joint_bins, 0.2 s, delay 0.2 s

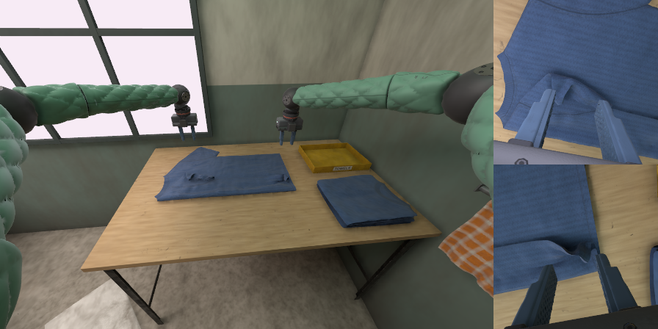R joints 107 21 -116 75 111 -75 33, 938 -73 213, 0 0 -100, 24 -97 0, 42. L joints 106 48 -113 79 103 -81 43, 914 417 215, 0 0 -100, 24 -97 0, 42. Torso joints 653. Base. Head 8 35. Camera 152 13 628, 81 11 -58, 14 -99 0

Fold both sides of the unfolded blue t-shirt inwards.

128 128 128 128 128 128 128 97 128 128 128 128 128 128 128 98 128 139 137 128 128 128
